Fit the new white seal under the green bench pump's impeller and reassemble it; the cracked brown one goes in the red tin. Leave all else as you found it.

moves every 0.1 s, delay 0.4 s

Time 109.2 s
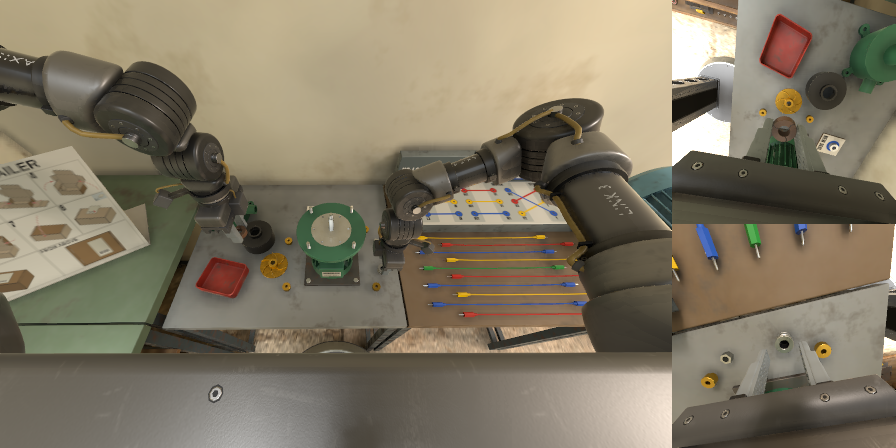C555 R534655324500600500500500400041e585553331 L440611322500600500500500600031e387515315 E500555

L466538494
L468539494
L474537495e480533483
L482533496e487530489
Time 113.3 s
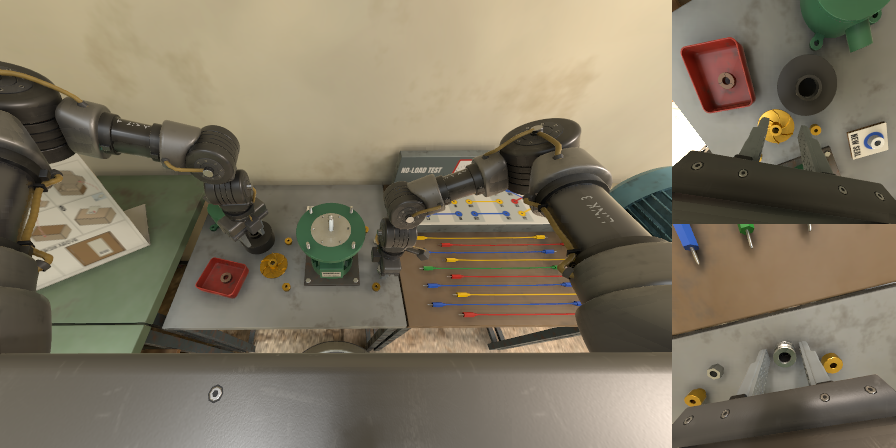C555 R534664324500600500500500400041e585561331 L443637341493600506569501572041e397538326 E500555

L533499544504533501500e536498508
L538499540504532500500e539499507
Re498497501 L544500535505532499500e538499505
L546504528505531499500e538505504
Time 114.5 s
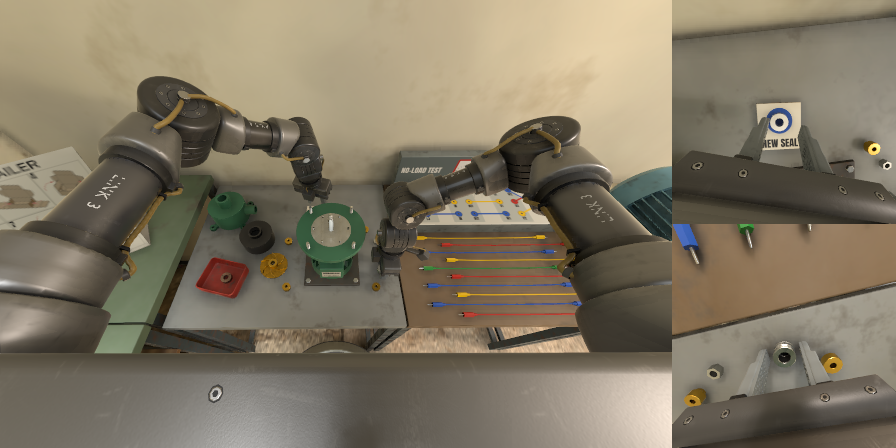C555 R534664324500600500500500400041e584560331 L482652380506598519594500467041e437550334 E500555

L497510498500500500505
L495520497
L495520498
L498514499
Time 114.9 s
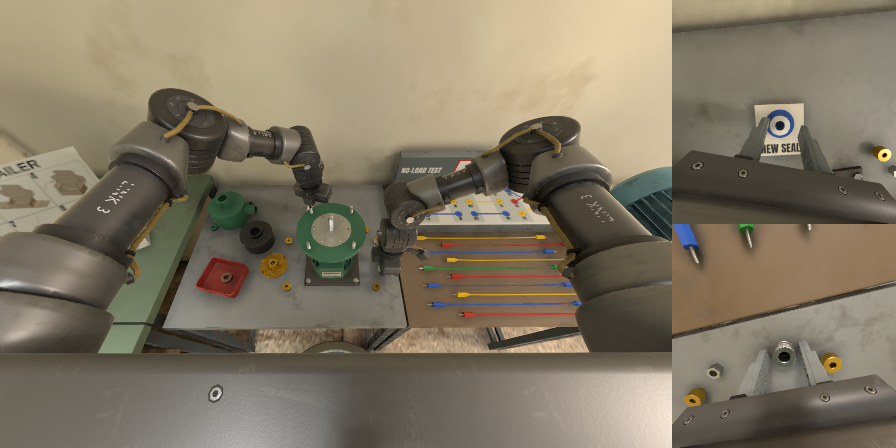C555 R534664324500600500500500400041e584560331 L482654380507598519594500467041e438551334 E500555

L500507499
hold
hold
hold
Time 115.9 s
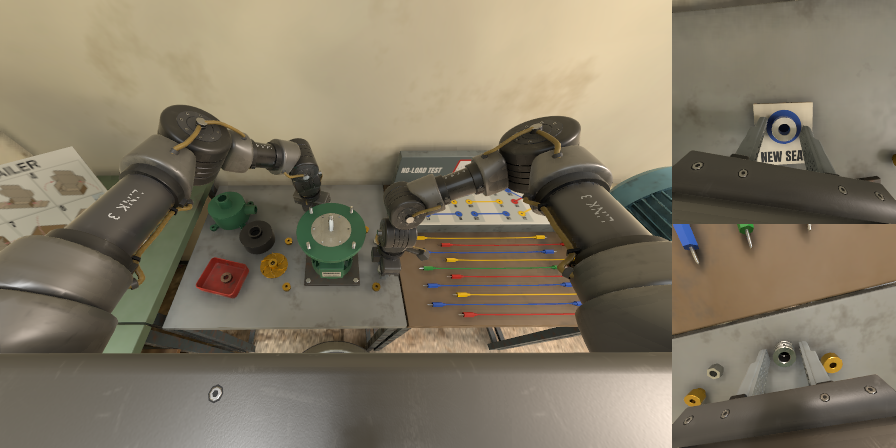C555 R534664324500600500500500400041e584560331 L480662379507598519594500467046e438557333 E500555

hold
L500500500500500500495
L500496500
L500489500
L500477500
L500464500
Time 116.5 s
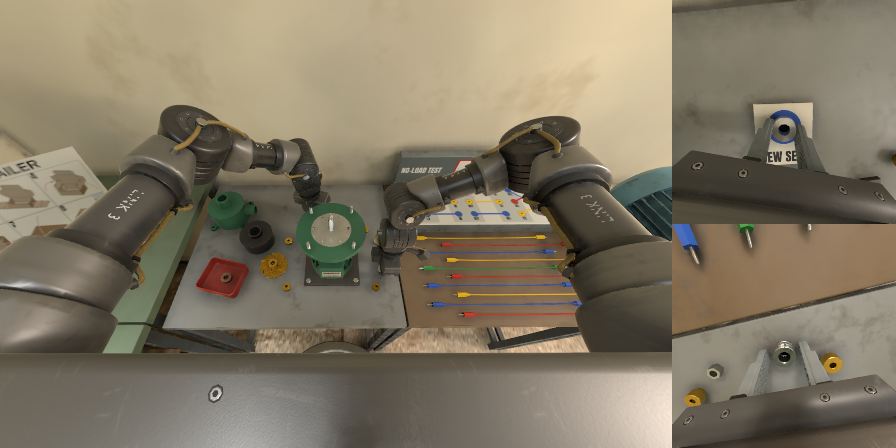C555 R534664324500600500500500400041e584560331 L480662379507598519594500467030e437557333 E500555

L500454499
L500448500
L500447500500501500500
L501447500500504500500
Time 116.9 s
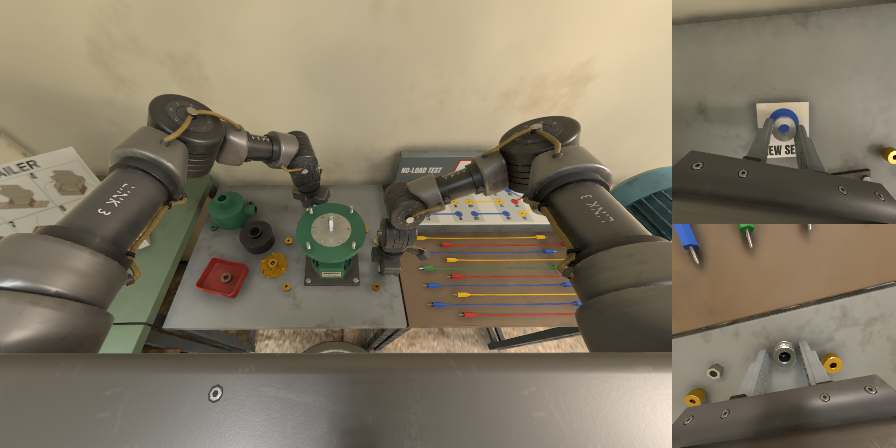C555 R534664324500600500500500400041e584560331 L480655379507598520594500467030e436553334 E500555

L501447500499507500500
L500447500499510500500
L501447497500512500500
L502447493500512500500
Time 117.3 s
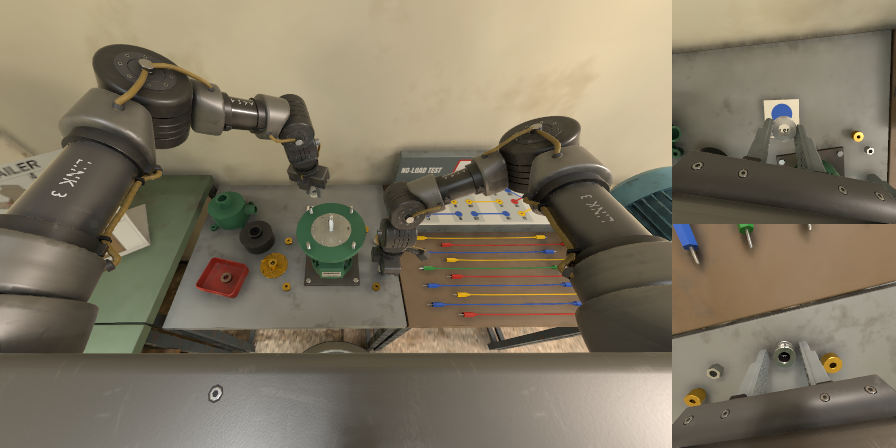C555 R534664324500600500500500400041e584560331 L480633379507598520594500466030e432538333 E500555

L506452484500513500500
L509460472500514500500
L512472461499514500500e491473488
L514483453499513500500e492478489
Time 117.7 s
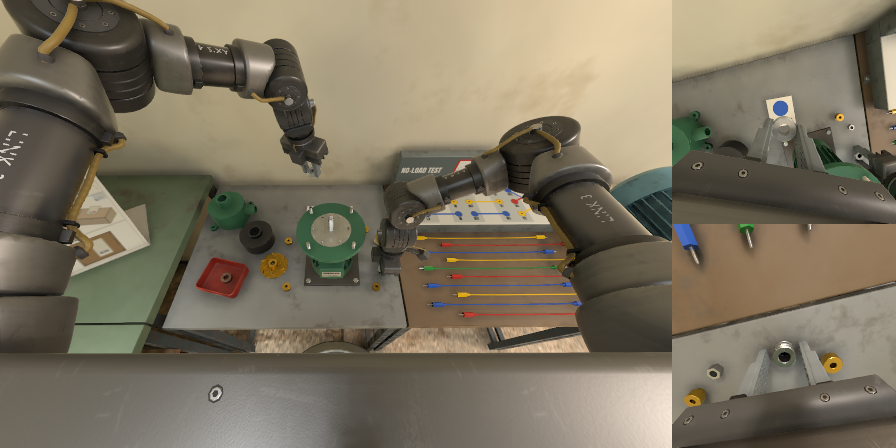C555 R534664324500600500500500400041e584560331 L481607378510598518587500450030e428518329 E500555

L516493449499512500500
L516499449499512500500
L516501449499511500500
L516503449500510500500
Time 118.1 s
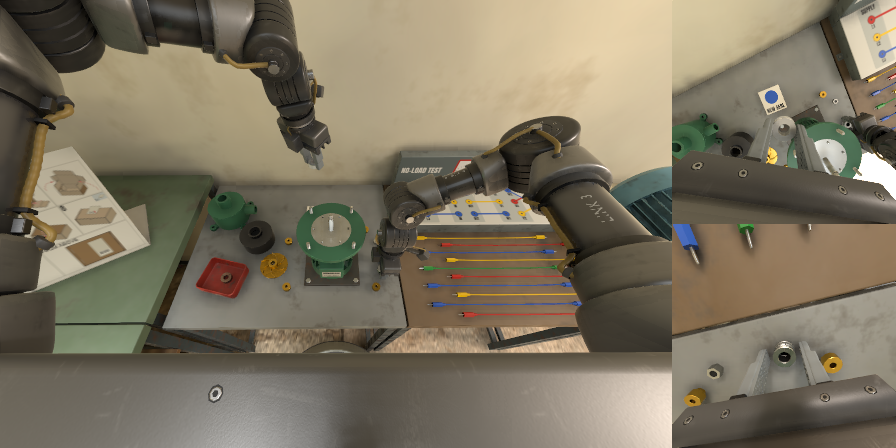C555 R534664324500600500500500400041e584560331 L485595365513598516576500435030e424509325 E500555

L514509457500509500500
L509518472499506500500e509506504
L505519486499503500500
L501511496
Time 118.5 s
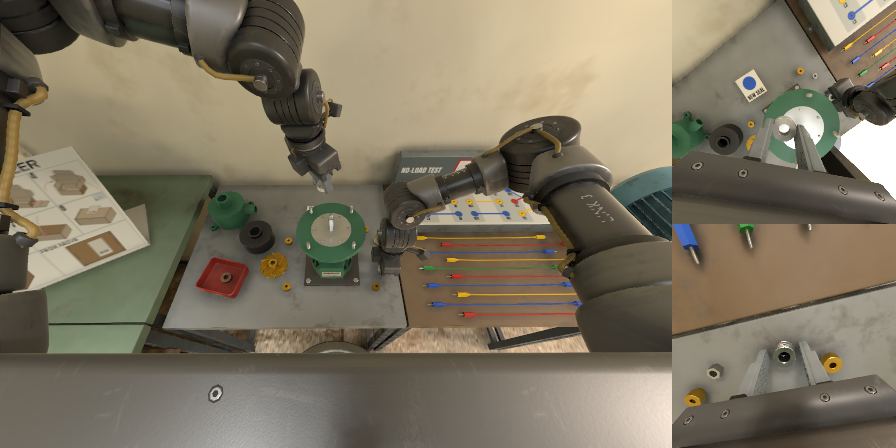C555 R534664324500600500500500400041e584560331 L492593343516598514564500423030e424504322 E500555

hold
hold
hold
hold
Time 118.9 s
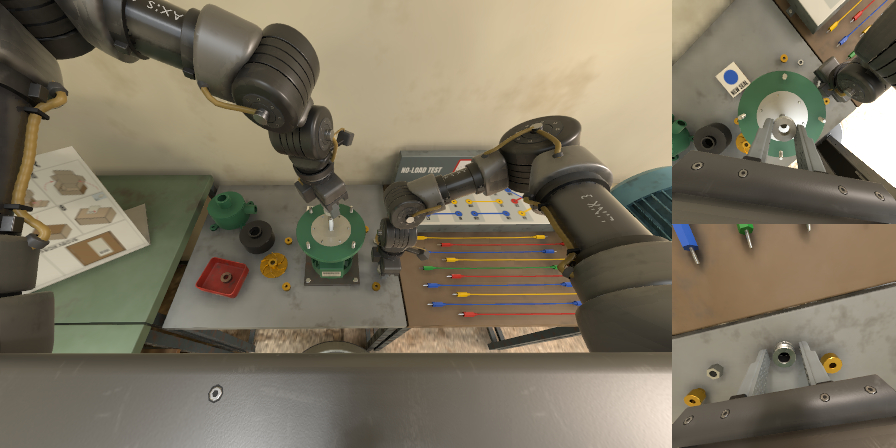C555 R534664324500600500500500400041e584560331 L495600332516598512558500418030e427505324 E500555

L501503501
L500506500
L500510500
L500514500
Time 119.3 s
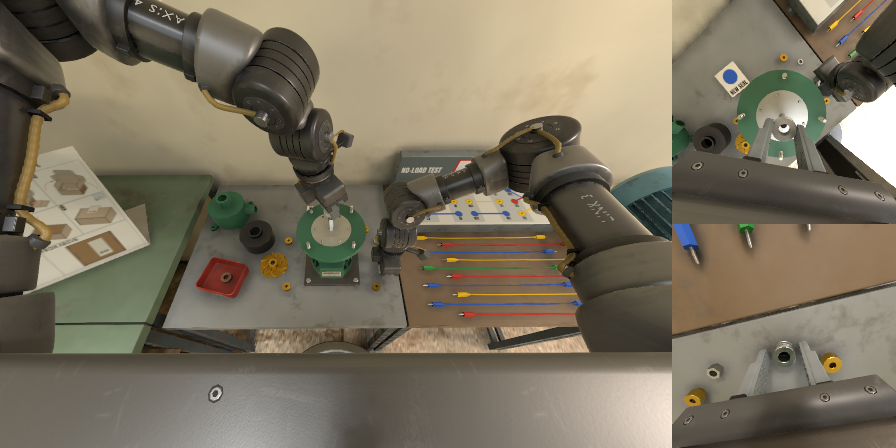C555 R534664324500600500500500400041e584560331 L495600333517598512558500418030e428506324 E500555

L500515500
L500515500
L500515500
L500514500
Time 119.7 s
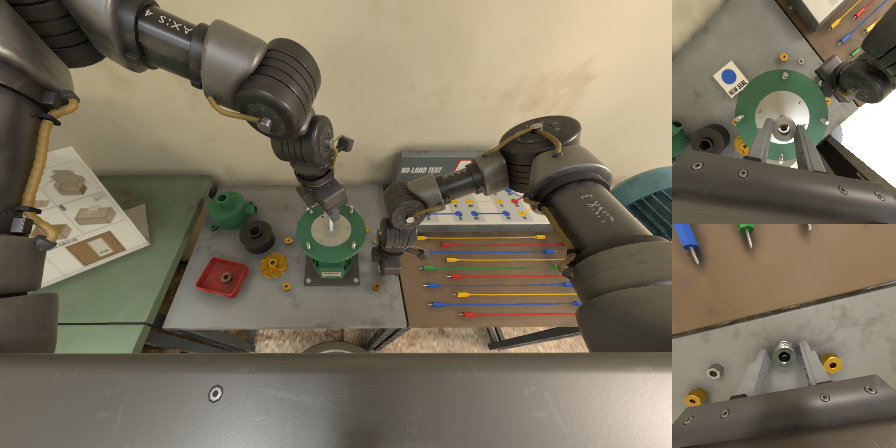C555 R534664324500600500500500400041e584560331 L495604333517598512558500418030e428509326 E500555

L500519500
L500520501
L500516501
L500513500
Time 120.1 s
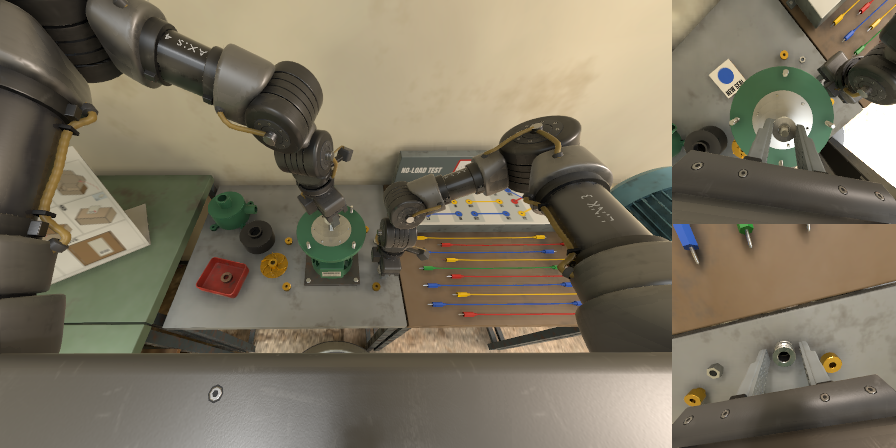C554 R535664324500600500500500400041e584560332 L495608333517598513558501418029e429512327 E500555

L500508500
hold
hold
R500500500500500500460 L500501500500500500513
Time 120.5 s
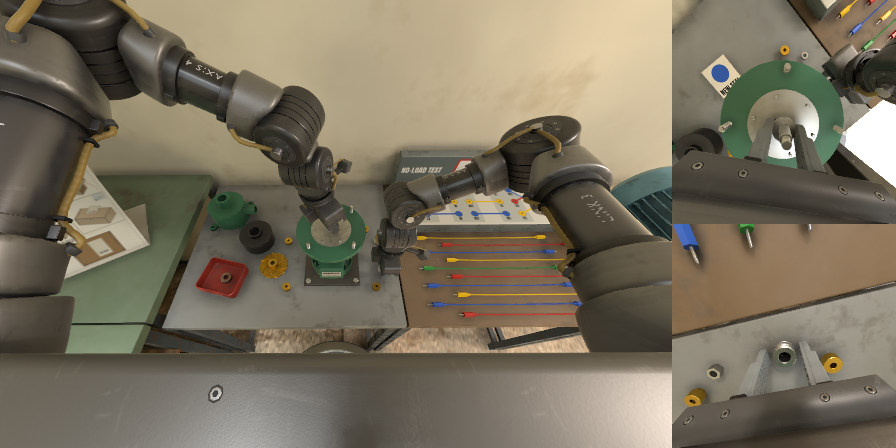C555 R534664324500600500500500400041e584560331 L495617333517598512558500418029e430519329 E500555

R500500500500500500460
R500500500500500500462
hold
hold
hold
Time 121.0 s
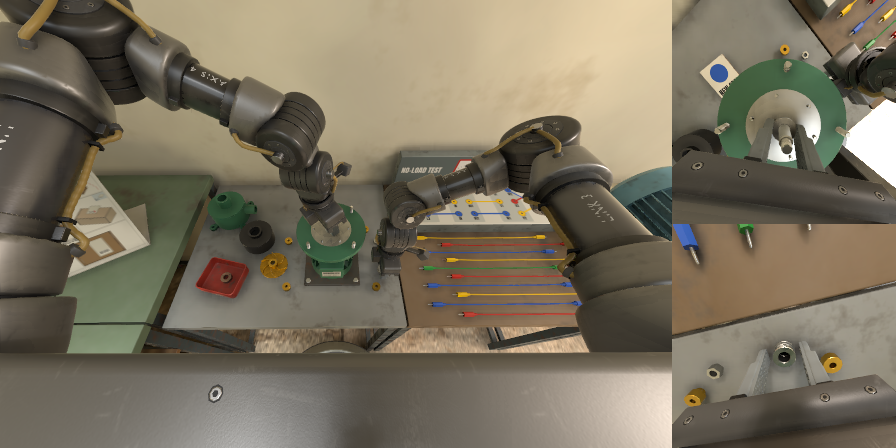C555 R534664324500600500500500400037e584560331 L495617333517598512558500418029e430519330 E500555

R500496500 L500495500
R500488500 L500487500e499487496
R500475500 L500474500e496478492
R500461500 L500461500e493470488
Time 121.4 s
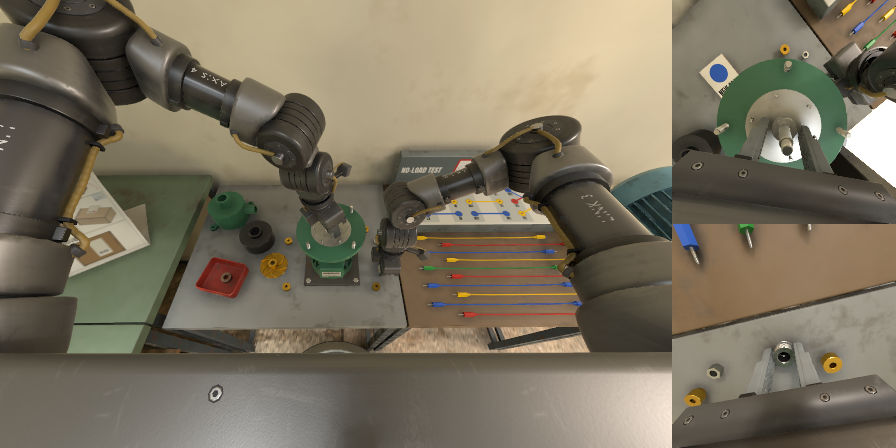C555 R534664324500600500500500400027e584560331 L495618332517598512558500418042e430519330 E500555

R500451499 L494454499500496500500e489466485
R500445499 L484454498499487501500
R499445499 L473467498498478501500
R499444500 L463484498498469502500
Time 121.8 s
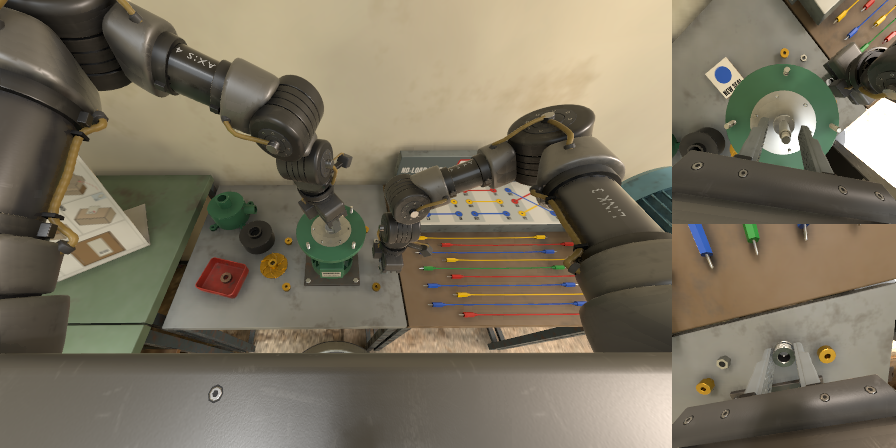C555 R534654324500600500500500400027e585552331 L495607333517598512558500418042e429511326 E500555

R500444500e505453490 L457496498497464502500
R500444500e505452487 L455500497497463502500
R496445501e503455486 L456501496497464501500
R491445502e498457485 L458503496497463501500
